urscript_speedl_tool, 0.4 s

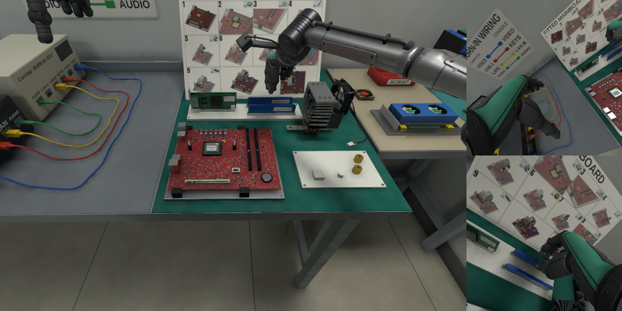R 108 330 580, 0 99 10, -1 -10 99, 5, tips 16 40 121, 23 59 124, 6 59 124, -10 40 65, -21 39 59. L -243 104 376, 0 100 0, 2 0 -100, 96, tips 15 12 123, 21 -106 124, 4 -106 125, -12 -107 122, -28 -104 102. Base. Camera 402, 0 72 70, 100 -1 0

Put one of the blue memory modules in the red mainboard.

speedl(in_tool([0.000, -0.002, -0.001, 0.00, 0.00, 0.00]), a=5) # right
rq_move(196) # right
set_thumb([-0.004, -0.022, 0.008]) # right
set_index([0.003, 0.012, 0.005]) # right
set_middle([-0.001, 0.013, 0.004]) # right
set_ring([0.000, 0.000, 0.003]) # right
set_little([0.000, 0.000, 0.000]) # right
speedl(in_tool([0.000, 0.000, 0.000, 0.00, 0.00, 0.00]), a=5) # left
rq_move(0) # left
set_thumb([0.000, 0.000, 0.000]) # left
set_index([0.000, 0.000, 0.000]) # left
set_middle([0.000, 0.000, 0.000]) # left
set_ring([0.000, 0.000, 0.000]) # left
set_little([0.000, 0.000, 0.000]) # left
set_base([0.000, 0.000, 0.000])
